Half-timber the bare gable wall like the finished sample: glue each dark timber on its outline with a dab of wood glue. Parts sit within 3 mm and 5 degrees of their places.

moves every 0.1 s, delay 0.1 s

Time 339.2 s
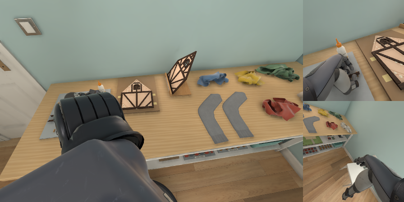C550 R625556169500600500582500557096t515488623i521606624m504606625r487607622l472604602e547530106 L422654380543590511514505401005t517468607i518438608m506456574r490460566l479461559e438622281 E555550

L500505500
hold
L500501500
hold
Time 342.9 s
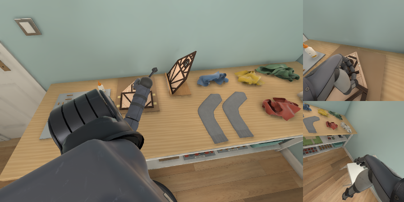C550 R625556169500600500582500557096t515488623i521606624m504606625r487607622l472604602e547530106 L488652409524589539579505439000t518465606i519445608m506456568r490459561l478460555e468626301 E555550

L502508500
L500502500
hold
hold
L499501501
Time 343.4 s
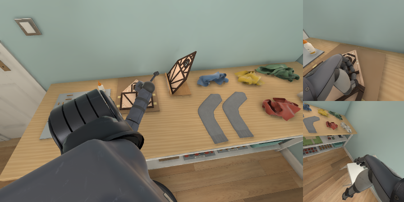C550 R625556169500600500582500557096t515488623i521606624m504606625r487607622l472604602e547530106 L488653409524588540580505440000t518465606i519445608m506456568r490459561l478460555e468626300 E555550

L498502501500501499500
L498503501
L499503500
L499503499
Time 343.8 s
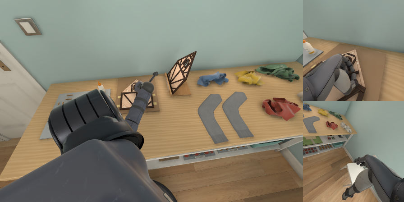C550 R625556169500600500582500557096t515488623i521606624m504606625r487607622l472604602e547530106 L488654410525588540580505440000t518465606i519445608m506456568r490459561l478460555e467626300 E555550

hold
L499502499
L500502499
hold
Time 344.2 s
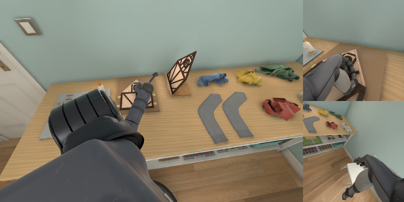C550 R625556169500600500582500557096t515488623i521606624m504606625r487607622l472604602e547530106 L487655409525588540580505440000t518465606i519445608m506456568r490459561l478460555e467626300 E555550

L500502500
hold
hold
L500501500
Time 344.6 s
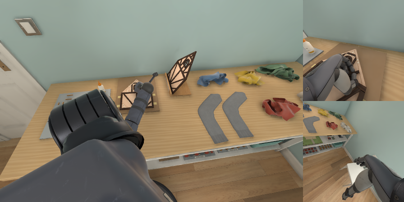C550 R625556169500600500582500557096t515488623i521606624m504606625r487607622l472604602e547530106 L487655409525588540580505440000t518465606i519445608m506456568r490459561l478460555e467626300 E555550

L500500500
L500500499500501501500
L501500499500502501500
L501501499
L500503499
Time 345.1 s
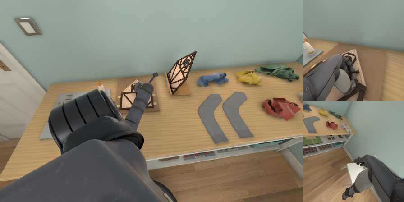C550 R625556169500600500582500557096t515488623i521606624m504606625r487607622l472604602e547530106 L488655409525588540578505438000t518464606i519445608m506456568r490459561l478460555e466626299 E555550

hold
hold
hold
L500500500
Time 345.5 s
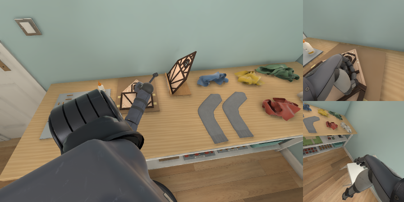C550 R625556169500600500582500557096t515488623i521606624m504606625r487607622l472604602e547530106 L488655409525588540578505438000t519464606i519444608m506456568r490459561l478460555e466626299 E555550

hold
hold
hold
L500501500t499499500i500502499
